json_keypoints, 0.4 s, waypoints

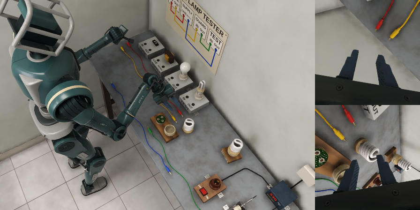R 532 -279 139, 39 -55 -74, 81 -17 56, 36. L 528 309 144, 41 55 -72, -80 -16 -58, 36. Base. Camera -22 -923 1459, 31 44 -84, 85 -52 4
{"right": {"points": [485.2, -213.2, 228.0, 509.9, -274.0, 123.7, 555.0, -283.5, 154.8]}, "left": {"points": [478.3, 242.8, 231.2, 505.4, 304.7, 128.2, 550.1, 313.6, 160.4]}, "base": [0.0, 0.0, 0.000]}

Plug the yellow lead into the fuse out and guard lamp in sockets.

{"right": {"points": [509.8, -201.3, 178.9, 509.0, -280.8, 84.8, 563.1, -275.7, 96.4]}, "left": {"points": [500.6, 240.2, 178.1, 501.1, 322.0, 86.0, 555.2, 317.0, 98.8]}, "base": [-0.1, 0.0, 0.000]}
